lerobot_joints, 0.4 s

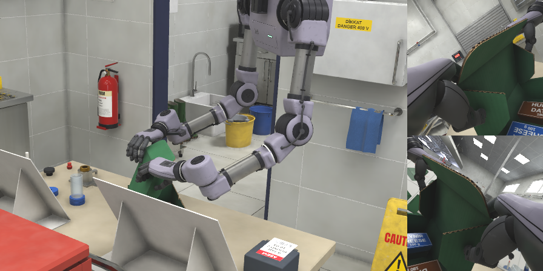R joints -2 -2 68 -94 43 81, 479 -48 176, 34 46 -82, 62 54 57, 33, tips 15 26 123, 23 75 125, 5 74 124, -14 78 122, -35 78 109. L joints 2 10 63 -84 51 78, 485 142 176, 32 -48 -82, -59 58 -56, 31, tips 15 -28 123, 23 -75 125, 5 -74 124, -13 -77 122, -34 -77 110. Torso joints 792. Base. Camera 806 1745 857, -27 -91 -30, -96 28 4
{"right_j1.pos": -1.5, "right_j2.pos": -1.9, "right_j3.pos": 67.9, "right_j4.pos": -94.0, "right_j5.pos": 43.2, "right_j6.pos": 80.8, "right_grip.pos": 35, "right_thumb_x.pos": 15.0, "right_thumb_y.pos": 26.3, "right_thumb_z.pos": 123.1, "right_index_x.pos": 23.1, "right_index_y.pos": 75.4, "right_index_z.pos": 125.1, "right_middle_x.pos": 5.0, "right_middle_y.pos": 74.0, "right_middle_z.pos": 124.3, "right_ring_x.pos": -13.6, "right_ring_y.pos": 78.1, "right_ring_z.pos": 121.9, "right_little_x.pos": -34.6, "right_little_y.pos": 78.1, "right_little_z.pos": 109.4, "left_j1.pos": 1.5, "left_j2.pos": 9.5, "left_j3.pos": 63.1, "left_j4.pos": -83.5, "left_j5.pos": 51.0, "left_j6.pos": 78.3, "left_grip.pos": 33, "left_thumb_x.pos": 15.3, "left_thumb_y.pos": -27.9, "left_thumb_z.pos": 122.8, "left_index_x.pos": 23.0, "left_index_y.pos": -74.6, "left_index_z.pos": 125.2, "left_middle_x.pos": 5.0, "left_middle_y.pos": -73.9, "left_middle_z.pos": 124.5, "left_ring_x.pos": -13.4, "left_ring_y.pos": -76.9, "left_ring_z.pos": 121.7, "left_little_x.pos": -34.3, "left_little_y.pos": -77.0, "left_little_z.pos": 109.5, "t1.pos": 791.8, "forward.pos": 0.0, "left.pos": 0.0, "turn_left.pos": 0.0}

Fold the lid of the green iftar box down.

{"right_j1.pos": -3.1, "right_j2.pos": -2.4, "right_j3.pos": 63.0, "right_j4.pos": -87.7, "right_j5.pos": 43.0, "right_j6.pos": 71.4, "right_grip.pos": 35, "right_thumb_x.pos": 14.9, "right_thumb_y.pos": 26.6, "right_thumb_z.pos": 123.1, "right_index_x.pos": 23.0, "right_index_y.pos": 75.4, "right_index_z.pos": 125.0, "right_middle_x.pos": 5.0, "right_middle_y.pos": 74.3, "right_middle_z.pos": 124.3, "right_ring_x.pos": -13.4, "right_ring_y.pos": 77.5, "right_ring_z.pos": 121.9, "right_little_x.pos": -34.5, "right_little_y.pos": 77.9, "right_little_z.pos": 109.4, "left_j1.pos": 0.1, "left_j2.pos": 8.9, "left_j3.pos": 58.4, "left_j4.pos": -79.2, "left_j5.pos": 51.5, "left_j6.pos": 70.4, "left_grip.pos": 33, "left_thumb_x.pos": 15.2, "left_thumb_y.pos": -27.6, "left_thumb_z.pos": 122.8, "left_index_x.pos": 22.9, "left_index_y.pos": -74.5, "left_index_z.pos": 125.2, "left_middle_x.pos": 5.0, "left_middle_y.pos": -73.7, "left_middle_z.pos": 124.5, "left_ring_x.pos": -13.3, "left_ring_y.pos": -76.3, "left_ring_z.pos": 121.7, "left_little_x.pos": -34.3, "left_little_y.pos": -77.2, "left_little_z.pos": 109.5, "t1.pos": 791.5, "forward.pos": 0.0, "left.pos": 0.0, "turn_left.pos": 0.0}
